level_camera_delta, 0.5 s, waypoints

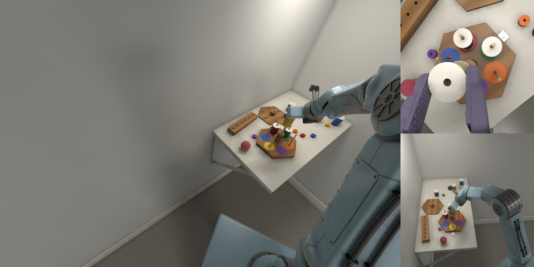R 411 451 484, -2 82 58, 100 1 2, 37. Base. Camera 655, 0 76 65, 100 0 0

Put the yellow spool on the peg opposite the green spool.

R460530473499495500464 B500500500
